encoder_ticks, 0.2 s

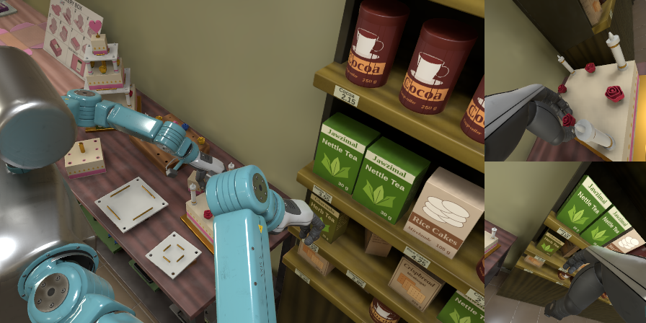R joints 126 76 -75 129 84 -97 59, 449 -330 397, 0 0 -100, 98 -18 0, 73, tips 15 3 124, 21 91 126, 4 92 125. L joints 75 36 -77 104 42 -60 41, 566 91 100, 2 0 -100, -87 50 -2, 21, tips 15 -29 124, 24 -65 125, 6 -65 125. Torso joints 188. Base. Camera 112 -629 1007, 45 58 -68, 81 -59 3
3484,2918,1190,3510,3005,941,2724,73,15,3,124,21,91,126,4,92,125,2899,2462,1170,3231,2522,1361,2519,21,15,-29,124,24,-65,125,6,-65,125,188,0,0,2048

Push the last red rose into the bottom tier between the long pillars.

3484,2918,1190,3510,3005,941,2724,71,15,8,124,21,89,126,4,90,125,2898,2462,1169,3230,2522,1361,2519,33,15,-19,124,24,-74,126,6,-75,125,188,0,0,2048
